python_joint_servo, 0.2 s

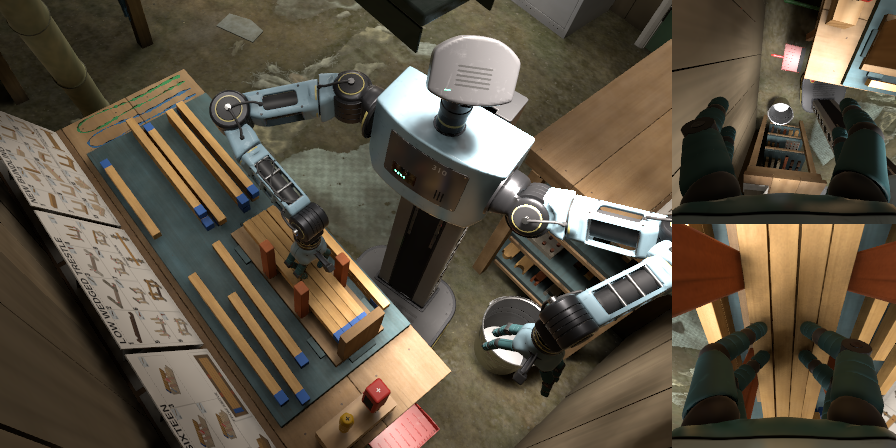R joints 82 50 -105 128 72 -77 93, 338 -142 119, 0 0 -100, 98 -21 0, 33, tips 19 -25 131, 19 25 131, -19 25 131, -19 -25 131. L joints 27 115 -10 123 -62 93 -68, 332 381 372, 0 0 -100, -5 -100 0, 112, tips 19 66 131, 19 -66 131, -19 -66 131, -19 66 131. Torso joints 804. Base. Camera 821 243 1414, -42 -27 -87, -61 79 5
right.servo_j([1.435, 0.873, -1.840, 2.242, 1.259, -1.340, 1.627])
right.gripper.move(0.033)
right.move_thumb(0.019, -0.025, 0.131)
right.move_index(0.019, 0.025, 0.131)
right.move_middle(-0.019, 0.025, 0.131)
right.move_ring(-0.019, -0.025, 0.131)
left.servo_j([0.473, 2.001, -0.177, 2.141, -1.075, 1.626, -1.180])
left.gripper.move(0.112)
left.move_thumb(0.019, 0.066, 0.131)
left.move_index(0.019, -0.066, 0.131)
left.move_middle(-0.019, -0.066, 0.131)
left.move_ring(-0.019, 0.066, 0.131)
torso.move(0.804)
base.move(0.000, 0.000, 0.000)

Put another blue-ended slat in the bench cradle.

right.servo_j([1.445, 0.878, -1.830, 2.234, 1.278, -1.346, 1.610])
right.move_middle(-0.019, 0.026, 0.131)
